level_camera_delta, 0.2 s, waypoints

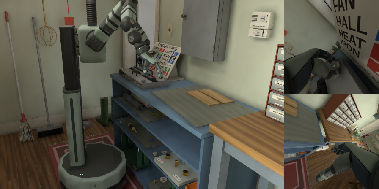R 56 318 1191, 0 100 0, 87 0 -49, 81, tips 13 -10 103, 18 89 104, 3 90 105, -11 90 102. L 1 497 2175, 0 100 0, 47 0 -88, 28, tips 12 -19 104, 20 -59 105, 5 -60 105, -8 -34 55. Base. Camera 566, 0 33 94, 100 -1 0

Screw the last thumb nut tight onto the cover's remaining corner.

R500500500 L499501501500500500492t500495500i500504500m500504500r500500499 B500500500
